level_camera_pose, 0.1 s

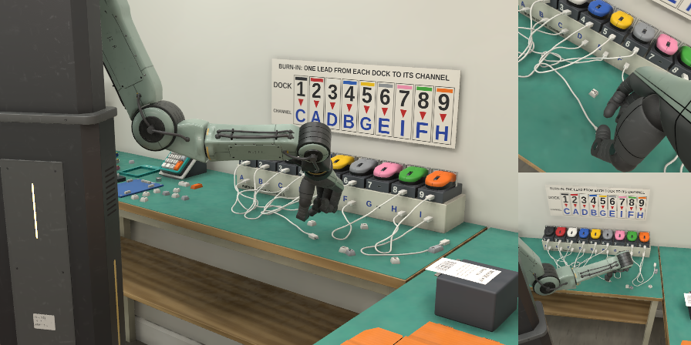R 119 503 1554, -21 97 14, 54 0 84, 6, tips 23 38 128, 24 74 130, 8 52 89, -13 48 79. Base. Camera 552, 0 24 97, 100 0 0
R530626638479597514554500584006t500500500i500500500m500500500r500500500 B500500500

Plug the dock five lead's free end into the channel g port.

R530625638481597517567500575006
